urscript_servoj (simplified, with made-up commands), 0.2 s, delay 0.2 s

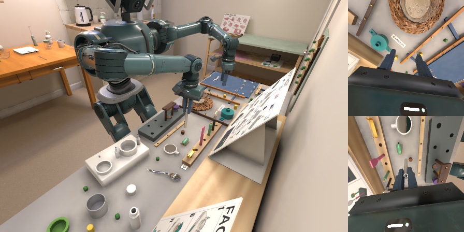R joints 104 25 -104 102 -80 79 -23, 430 -65 162, 0 0 -100, -99 -13 0, 10. L joints 112 63 -115 105 -82 82 70, 442 323 163, 1 -1 -100, -50 86 -1, 54. Torso joints 364. Base. Camera 741 -650 605, -44 68 -59, 82 57 4
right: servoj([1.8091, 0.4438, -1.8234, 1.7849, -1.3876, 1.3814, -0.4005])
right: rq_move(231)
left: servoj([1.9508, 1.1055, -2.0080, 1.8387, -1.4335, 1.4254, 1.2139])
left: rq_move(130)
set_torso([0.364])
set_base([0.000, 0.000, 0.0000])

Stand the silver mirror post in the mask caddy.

right: servoj([1.8386, 0.5710, -1.8168, 2.1657, -1.4279, 1.3679, -0.2495])
right: rq_move(255)
left: servoj([1.9510, 1.1049, -2.0082, 1.8390, -1.4340, 1.4258, 1.2149])
